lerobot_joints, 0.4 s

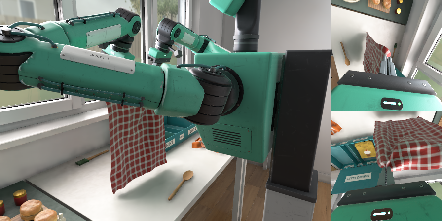R joints 112 29 -79 122 93 -100 93, 465 -62 454, 42 0 -91, -1 100 -1, 2. L joints 108 49 -73 130 94 -102 -9, 462 186 453, 42 0 -91, 91 0 42, 2. Torso joints 689. Base. Camera -148 732 543, 55 -80 -24, -82 -57 0
{"right_j1.pos": 112.3, "right_j2.pos": 29.1, "right_j3.pos": -78.9, "right_j4.pos": 122.4, "right_j5.pos": 93.3, "right_j6.pos": -99.7, "right_j7.pos": 93.0, "right_grip.pos": 2, "left_j1.pos": 107.5, "left_j2.pos": 48.8, "left_j3.pos": -72.6, "left_j4.pos": 129.9, "left_j5.pos": 93.9, "left_j6.pos": -102.4, "left_j7.pos": -9.2, "left_grip.pos": 2, "t1.pos": 689.1, "forward.pos": 0.0, "left.pos": 0.0, "turn_left.pos": 0.0}

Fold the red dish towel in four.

{"right_j1.pos": 111.8, "right_j2.pos": 29.2, "right_j3.pos": -79.3, "right_j4.pos": 120.9, "right_j5.pos": 91.8, "right_j6.pos": -99.4, "right_j7.pos": 91.1, "right_grip.pos": 0, "left_j1.pos": 106.9, "left_j2.pos": 48.4, "left_j3.pos": -73.1, "left_j4.pos": 128.2, "left_j5.pos": 92.2, "left_j6.pos": -102.0, "left_j7.pos": -10.7, "left_grip.pos": 3, "t1.pos": 689.1, "forward.pos": 0.0, "left.pos": -0.1, "turn_left.pos": 0.0}
